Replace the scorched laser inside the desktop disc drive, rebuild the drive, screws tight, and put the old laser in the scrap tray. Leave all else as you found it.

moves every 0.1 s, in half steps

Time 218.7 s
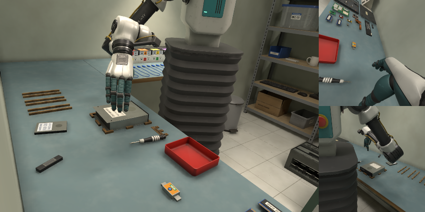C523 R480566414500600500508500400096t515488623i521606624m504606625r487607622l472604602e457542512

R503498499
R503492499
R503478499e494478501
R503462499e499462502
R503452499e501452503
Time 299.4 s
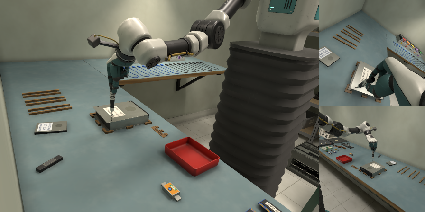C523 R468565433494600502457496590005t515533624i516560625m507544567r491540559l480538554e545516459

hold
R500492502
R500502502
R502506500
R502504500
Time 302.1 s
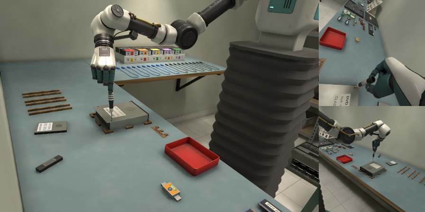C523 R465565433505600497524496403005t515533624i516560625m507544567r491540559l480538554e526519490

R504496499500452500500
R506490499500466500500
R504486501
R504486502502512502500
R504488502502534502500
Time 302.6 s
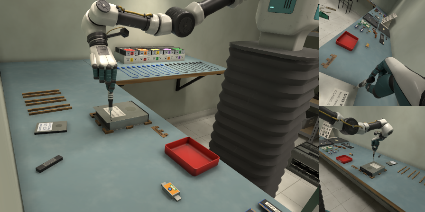C523 R465564432505600498543496410005t515533624i516560625m507544567r491540559l480538554e522511484

R505492505500546500500
R504492502498550500500
R504494502500562500500
R504496502500584500500
R506496503500602500500
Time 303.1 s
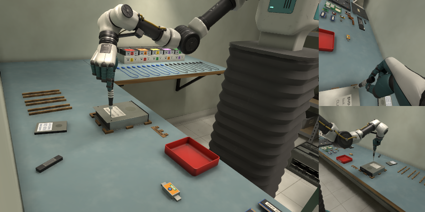C523 R465563433504600496489497401005t515533624i516560625m507544567r491540559l480538554e532528496

R508494501500608500500
R506494501500608500500
R506496501500608502500
R506496501500608502500
R506496501502610500500
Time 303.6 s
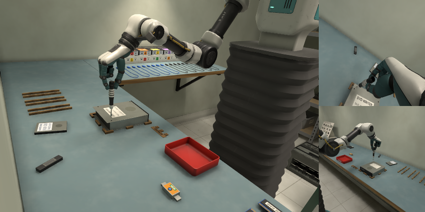C523 R466562434499600494412496453005t515533624i516560625m507544567r491540559l480538554e552540490

R506496499502612500500
R506496497502612500500
R507496495502612500500
R507496495502612500500
R506494497502606500500
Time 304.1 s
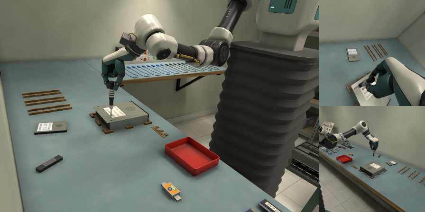C523 R467563434494600497413497550005t515533624i516560625m507544567r491540559l480538554e554532470

R506494497502594498500
R504494497502584498500
R504494499502564500500
R504494501500534500500
hold
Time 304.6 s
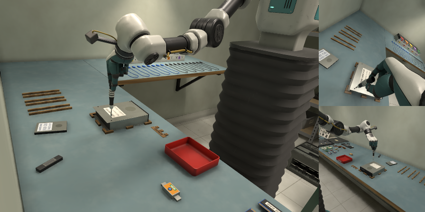C523 R467562433494600502461496592005t515533624i516560625m507544567r491540559l480538554e544514459

hold
hold
R502496500
hold
R502502500
R504510501
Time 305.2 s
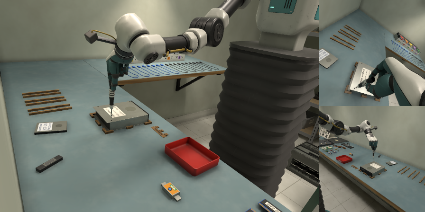C523 R467563433495600501461497592005t515533624i516560625m507544567r491540559l480538554e543514459

R504512502
R504506501
R502500500
hold
R504498501
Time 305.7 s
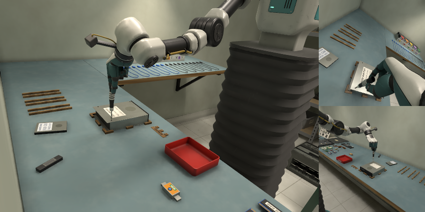C523 R467565433495600501461497592005t515533624i516560625m507544567r491540559l480538554e543514459

hold
R504498501500496500500
R502500500500474500500
R502500502500446500500
R503500504500430500500
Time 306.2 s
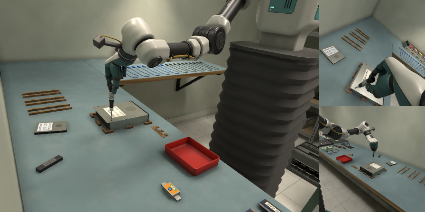C523 R467565433495600500439497579004t515533624i516560625m507544567r491540559l480538554e547521462

R501500504500414502500
R499500504500400502500
R499500504500392500500
R498500502500390500500
R498500500500390502500
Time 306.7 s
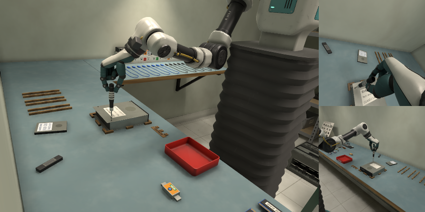C523 R466565434497600496400497499004t515533624i516560625m507544567r491540559l480538554e556537478

R498500500500390502500
R498500498500390500500
R499500496500392500500
R501500496498394500500
R501500496498392498500
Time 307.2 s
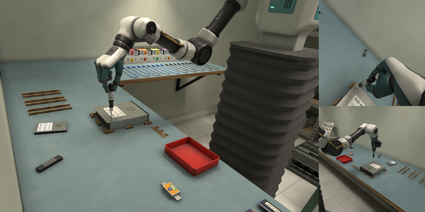C523 R465565433501600495445497417004t515533624i516560625m507544567r491540559l480538554e545537495

R501500496498392498500
R501500494498394500500
R503500494498408500500
R504500497498426500500
R504500499500440498500
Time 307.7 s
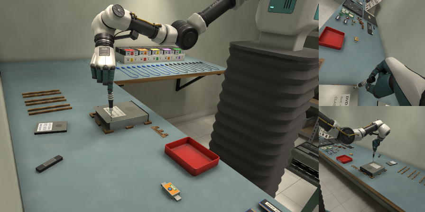C523 R465565432504600497522496403004t515533624i516560625m507544567r491540559l480538554e527521491

R504500499500446498500
R506496499500462500500
R506490501500484500500
R504488502500514500500
R504488502500540500500
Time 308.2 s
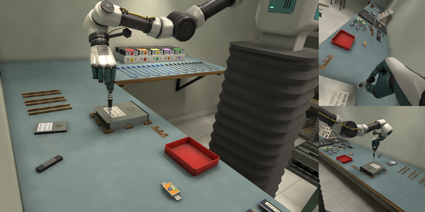C523 R465564432505600498534496406004t515533624i516560625m507544567r491540559l480538554e523513485

R505492505500554500500
R506490503500560500500
R504492502500574500500
R504494501500592500500
R506496501500604500500
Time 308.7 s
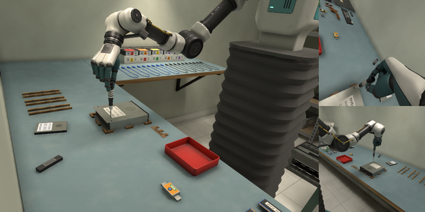C523 R465563433503600496467497406004t515533624i516560625m507544567r491540559l480538554e535531497

R506496501498608500500
R506496503500608502500
R506496503502606502500
R506496501502606500500
R506496499500606500500
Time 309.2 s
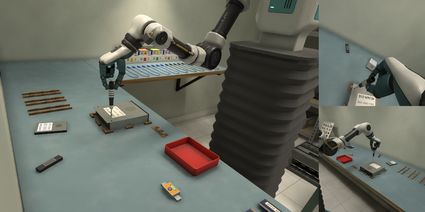C523 R466563434498600494403496474004t515533624i516560625m507544567r491540559l480538554e553540487

R506496499502610500500
R508496497502610500500
R507494495502608500500
R507494495502610498500
R504494497502600498500
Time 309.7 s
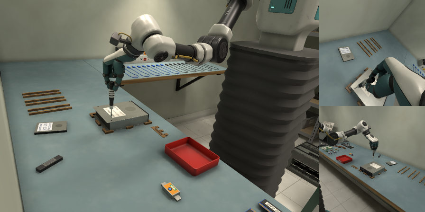C523 R467563433495600498425497566004t515533624i516560625m507544567r491540559l480538554e553530468

R504494497502588500500
R504494499502574500500
R506492501500546500500
R504492502500518500500
R504496501
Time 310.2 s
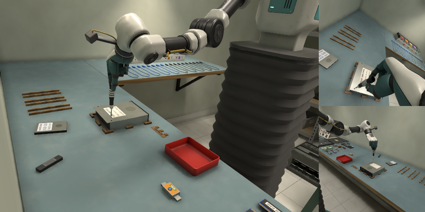C523 R467562433494600501461496592004t515533624i516560625m507544567r491540559l480538554e544515459

hold
hold
R504496501
R506496503
hold
hold
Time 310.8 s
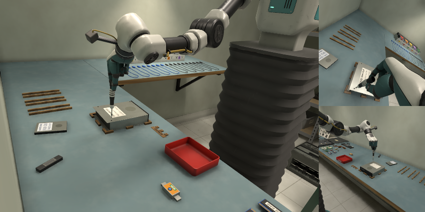C523 R467562434494600501461497592004t515533624i516560625m507544567r491540559l480538554e544515459

hold
R504504499
R504512499502500500500
R504512501
R502506500
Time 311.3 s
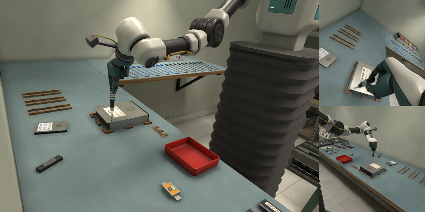C523 R467565433494600502461496592004t515533624i516560625m507544567r491540559l480538554e544514459

hold
hold
hold
R502500500500470500500
R502500502500440500500
R503500504500426500500
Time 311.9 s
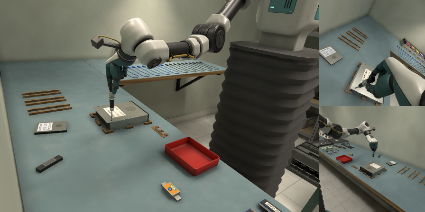C523 R467565433494600501443496582004t515533624i516560625m507544567r491540559l480538554e548521462

R501500504500412500500
R499500504500398500500
R499500504500390502500
R498500502500388502500
R498500502500388502500
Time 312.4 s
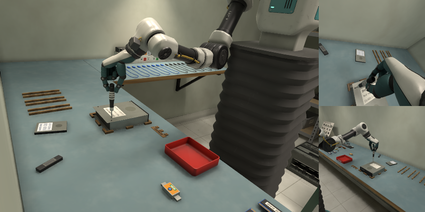C523 R466565434496600496400496507004t515533624i516560625m507544567r491540559l480538554e557538479

R498500500500390500500
R498500498500390500500
R499500496498392500500
R501500496498392500500
R501500496498390500500
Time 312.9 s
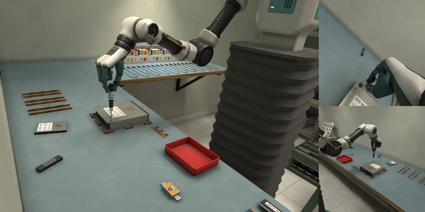C523 R465565434501600495439496421004t515533624i516560625m507544567r491540559l480538554e544537496

R501500494498392500500
R503500494498396500500
R504496497498428500500
R504492499
R504490501500526500500
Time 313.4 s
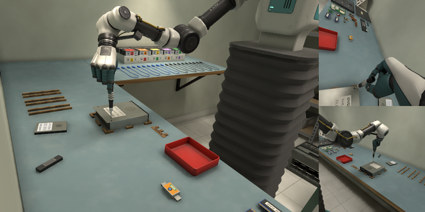C523 R465565433504600496505495400004t515533624i516560625m507544567r491540559l480538554e530525494

R505488505500574500500
R507488505500600500500
R506490503500608500500
R504492501500608500500
R504494501500606502500
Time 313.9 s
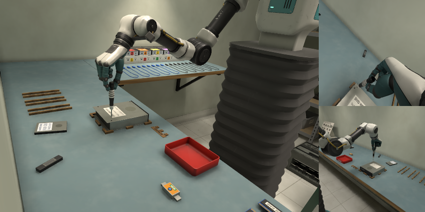C523 R466563434501600494429496429004t515533624i516560625m507544567r491540559l480538554e546538495

R506496501500606502500
R506496501502608500500
R506494499502610500500
R506494497502610500500
R508494497502610500500
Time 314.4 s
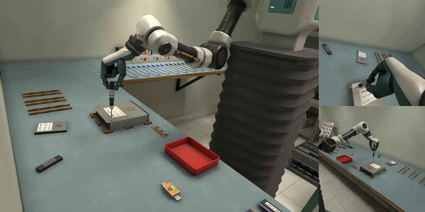C523 R467563434496600495402497519004t515533624i516560625m507544567r491540559l480538554e557537477

R507494495502610500500
R507492495502602500500
R504492497502590500500
R504492499502580500500
R504494499502554500500
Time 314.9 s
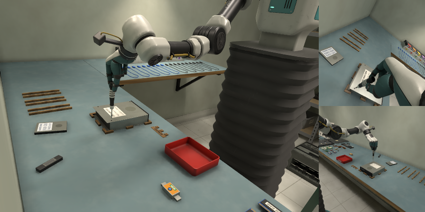C523 R467563433494600501452496587004t515533624i516560625m507544567r491540559l480538554e546518461

R504494501500522500500
hold
hold
R504496501500500500500
hold
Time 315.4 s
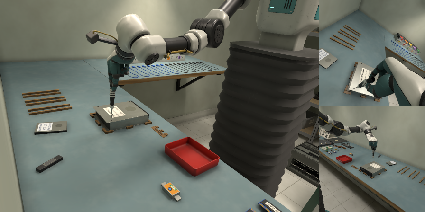C523 R468563434494600502461496592004t515533624i516560625m507544567r491540559l480538554e544515459

R502498498
R502506498
R502510500
R504510501
R502504500
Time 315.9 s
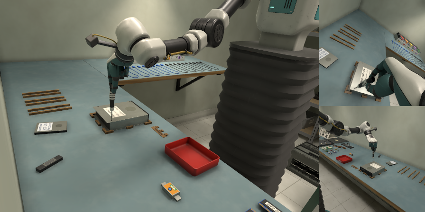C523 R467565434494600502461496592004t515533624i516560625m507544567r491540559l480538554e544515459

hold
R504500501
hold
hold
R502500500500470500500
R502500502500440500500
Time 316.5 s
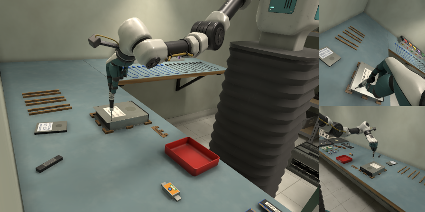C523 R467565433494600501448496586004t515533624i516560625m507544567r491540559l480538554e545517460

R503500504500426500500
R503500504500414500500
R501500504500398500500
R499500504500386502500
R498500502500384502500
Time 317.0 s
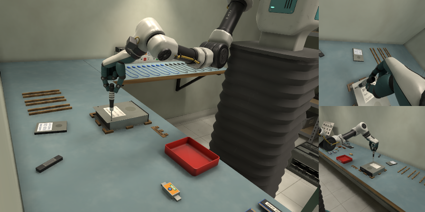C523 R466565434496600496401496516004t515533624i516560625m507544567r491540559l480538554e557536475

R498500502500386502500
R498500500500390502500
R498500498500392502500
R501500496500392500500
R501500496500394500500
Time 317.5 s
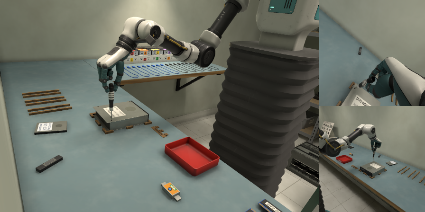C523 R465565434500600494432496427004t515533624i516560625m507544567r491540559l480538554e548539494

R501500496500392500500
R501500496498394500500
R502500496498402500500
R504498497498414500500
R505500495500424498500
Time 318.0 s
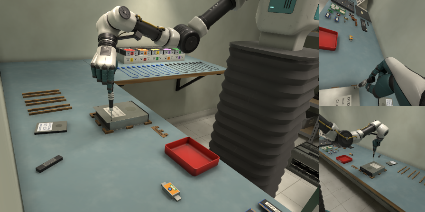C523 R465565433504600496511496401004t515533624i516560625m507544567r491540559l480538554e530525494

R504498497500436498500
R506494499498462500500
R506492501500496500500
R503492504500534500500
R503490504500558500500
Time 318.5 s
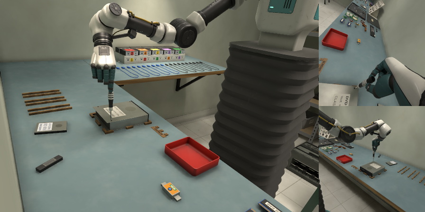C523 R465564433506600497517496402004t515533624i516560625m507544567r491540559l480538554e526520490

R505490505500570500500
R504490502500584502500
R504494501500598502500
R506496501500606500500
R506496501500608500500
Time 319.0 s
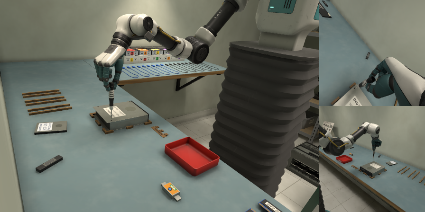C523 R466563434501600494439496421004t515533624i516560625m507544567r491540559l480538554e542536497

R506496501500606500500
R506496501500606500500
R506496501502606500500
R506494499502608500500
R508496499502614500500
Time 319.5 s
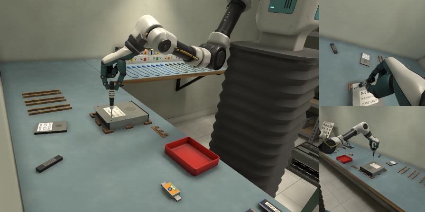C523 R466563434496600494400496506004t515533624i516560625m507544567r491540559l480538554e556539481

R508496497504616501500
R507494495504614501500
R505492495502602500500
R504494497502588500500
R504494499502580498500
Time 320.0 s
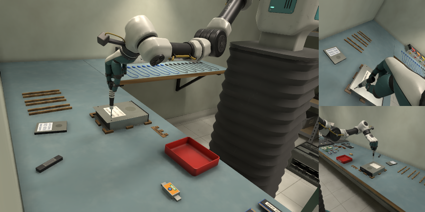C523 R467563433494600501445496583004t515533624i516560625m507544567r491540559l480538554e549523463

R506494499500556500500
R504494501500524500500
hold
hold
R504496501
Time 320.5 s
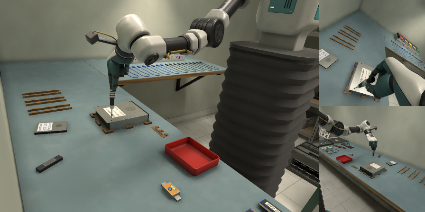C523 R467563433494600502460496592004t515533624i516560625m507544567r491540559l480538554e544515459

hold
R502498500
R502504500
R502508500
R504508499
R502504498
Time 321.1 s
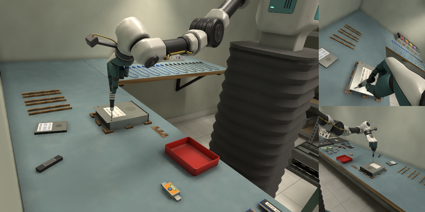C523 R467565433494600502460496592004t515533624i516560625m507544567r491540559l480538554e544514459

hold
hold
R502500502500472500500
R501500504500444500500
R505498505502430500500
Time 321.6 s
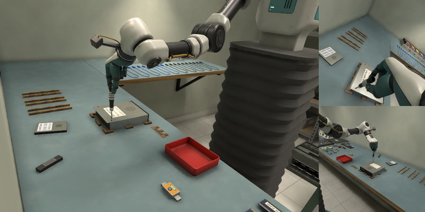C523 R467565433494600501444496583004t515533624i516560625m507544567r491540559l480538554e547521462

R503500504500416500500
R500500502500400500500
R498500504500388502500
R498500504500384502500
R500500502500386502500
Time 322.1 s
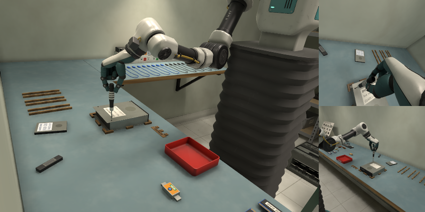C523 R466565434496600496400496508004t515533624i516560625m507544567r491540559l480538554e557538478

R498500500500388502500
R498500498500392500500
R501500496500392500500
R501500494498394500500
R501500496498394500500
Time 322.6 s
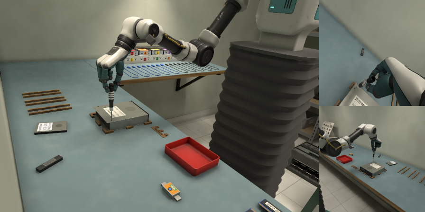C523 R465565433500600494438496422004t515533624i516560625m507544567r491540559l480538554e545538496

R501500496498394498500
R501498496498400498500
R502498496498414500500
R502500496500424500500
R504498497500434500500
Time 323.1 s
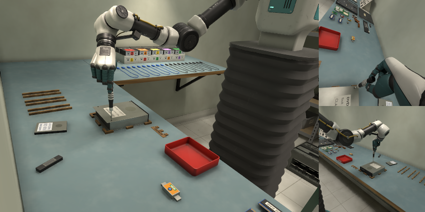C523 R465565433505600496516496401004t515533624i516560625m507544567r491540559l480538554e527522491

R506494499500460500500
R506492501500492500500
R504490502500530500500
R503488504500556500500
R503490504498570500500
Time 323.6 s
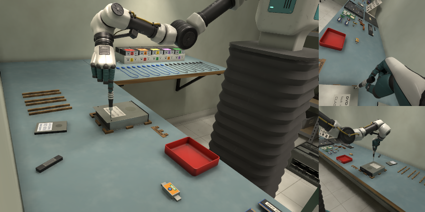C523 R465564433505600497513496401004t515533624i516560625m507544567r491540559l480538554e528523493

R504492502500584500500
R504494502500598500500
R506496501500604500500
R506496501500606502500
R506494501500606502500
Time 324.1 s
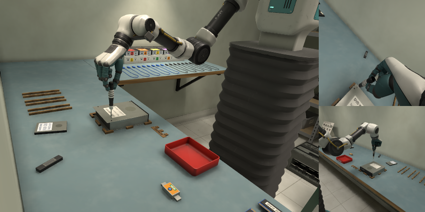C523 R465563434501600493432495426004t515533624i516560625m507544567r491540559l480538554e546538496

R506494501502604500500
R506496501502606500500
R506496499502608500500
R508496497502612500500
R508496497502616500500
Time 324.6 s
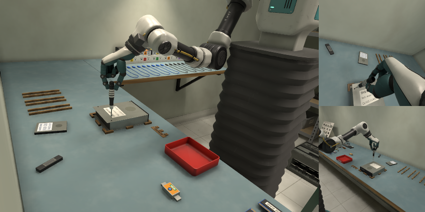C523 R466563434495600495401496514004t515533624i516560625m507544567r491540559l480538554e557537477

R507496495502616500500
R507494495504604501500
R506492497504588499500
R504494499502578498500
R504494499500560500500
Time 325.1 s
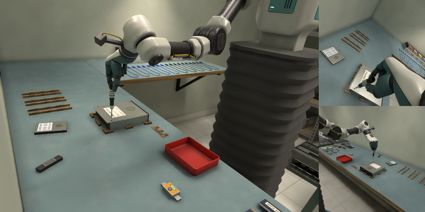C523 R467563433494600502448496586004t515533624i516560625m507544567r491540559l480538554e546519461

hold
R504494501500508500500
hold
hold
R502504500
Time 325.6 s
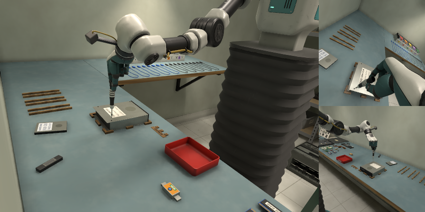C523 R467562433494600502461495592004t515533624i516560625m507544567r491540559l480538554e544514459

R502510500
R502508500
R504504501
hold
hold
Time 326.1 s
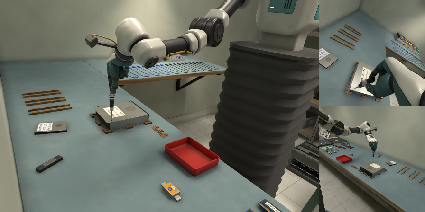C523 R467565433494600502461496592004t515533624i516560625m507544567r491540559l480538554e543514459

hold
R502498498
hold
hold
R502500500500472500500
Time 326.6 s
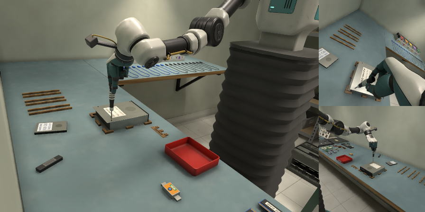C523 R467565433494600502461496592004t515533624i516560625m507544567r491540559l480538554e543514458

R502498502500442500500
R503498506500430500500
R503500506500418502500
R499500504500400502500
R499500504500388500500
